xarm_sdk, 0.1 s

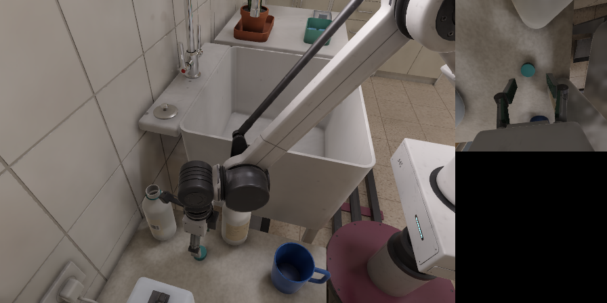R 676 226 65, 0 0 -100, 0 -100 0, 65. Camera 538 527 735, 17 -69 -70, -97 -26 3
arm.set_servo_cartesian([676.2, 225.8, 64.5, -179.8, -0.3, -0.1])
arm.set_gripper_position(442)

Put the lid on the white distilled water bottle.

arm.set_servo_cartesian([676.5, 226.3, 60.9, -179.8, -0.2, -0.1])
arm.set_gripper_position(441)
